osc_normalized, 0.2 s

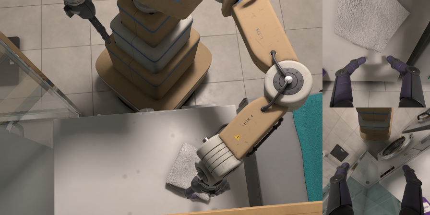R 283 26 1068, 0 0 -100, 0 100 0, 126, tips 0 -74 146, 0 74 147. L 420 573 926, 18 19 -96, -75 66 -1, 50, tips 0 34 146, 0 -33 146. Camera 495 472 1935, -18 -15 -97, -65 76 0

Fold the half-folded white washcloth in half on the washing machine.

[0.000, 0.000, 0.000, 0.000, 0.000, 0.000, -1.00, 0.000, 0.000, 0.000, 0.000, 0.000, 0.000, 0.047, -0.037, -0.067, 0.050, 0.046, 0.194, 0.19, 0.000, 0.000, 0.000, 0.000, 0.000, 0.000]
